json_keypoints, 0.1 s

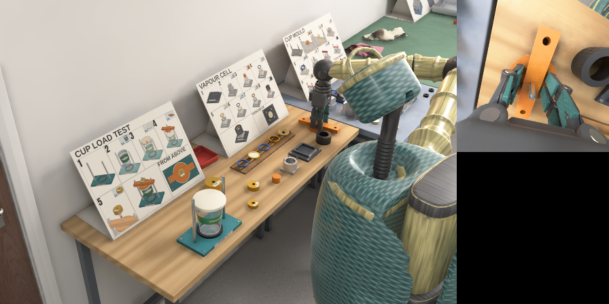R 639 -520 26, 0 0 -100, -27 96 0, 44. Camera -505 1040 1139, 61 -56 -55, -68 -73 -1
{"arm": {"points": [639.0, -519.9, 146.2, 647.8, -550.7, 26.2, 630.4, -488.7, 26.3]}}

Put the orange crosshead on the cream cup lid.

{"arm": {"points": [638.5, -519.9, 146.6, 644.0, -539.0, 26.6, 633.1, -500.2, 26.7]}}
